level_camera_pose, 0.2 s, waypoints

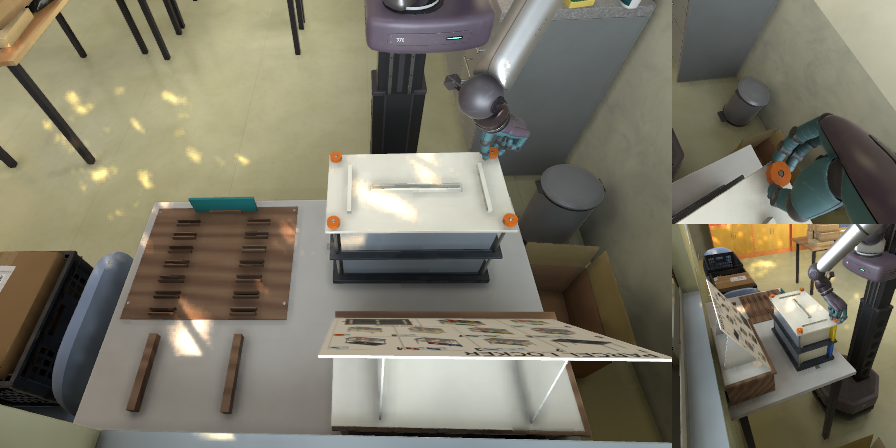R 322 661 654, 0 100 0, 87 0 50, 20, tips 14 28 124, 24 64 125, 6 63 125, -10 40 60, -21 40 54. Base. Camera 917, -5 82 57, 100 6 0
R580665413500600500587500550020t500500500i500500500m500500500r500500500l500500500 B500500500

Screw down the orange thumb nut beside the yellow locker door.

R580665414500600500600500490005t503517495i499492497m500493497r500501498l500500498
